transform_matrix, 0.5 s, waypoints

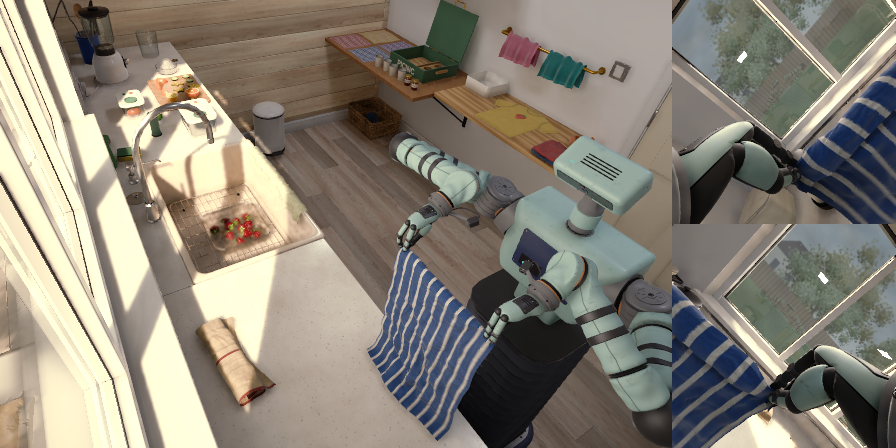R 436 -174 1311, 41 -1 -91, 91 -1 41, 0, tips 13 31 105, 18 41 105, 2 39 105. L 441 113 1310, 41 -1 -91, -91 1 -41, 0, tips 14 -29 104, 18 -41 105, 3 -36 104. Base. Camera 1010 366 2063, -42 -61 -67, -85 52 6
right matrix: 0.014 0.914 0.407 0.436 1.000 -0.012 -0.009 -0.174 -0.003 0.407 -0.914 1.311; gripper: 0.000; thumb: 0.013 0.031 0.105; index: 0.018 0.041 0.105; middle: 0.002 0.039 0.105
left matrix: -0.015 -0.914 0.406 0.441 -1.000 0.012 -0.009 0.113 0.003 -0.407 -0.914 1.310; gripper: 0.000; thumb: 0.014 -0.029 0.104; index: 0.018 -0.041 0.105; middle: 0.003 -0.036 0.104
base: 0.000 0.000 0.000

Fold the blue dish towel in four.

right matrix: 0.014 0.890 0.455 0.422 1.000 -0.012 -0.008 -0.185 -0.001 0.455 -0.890 1.388; thumb: 0.015 0.054 0.095; index: 0.016 0.028 0.099; middle: 0.004 0.033 0.102
left matrix: -0.014 -0.889 0.458 0.426 -1.000 0.012 -0.007 0.101 0.001 -0.458 -0.889 1.387; thumb: 0.015 -0.048 0.096; index: 0.016 -0.026 0.098; middle: 0.004 -0.032 0.102
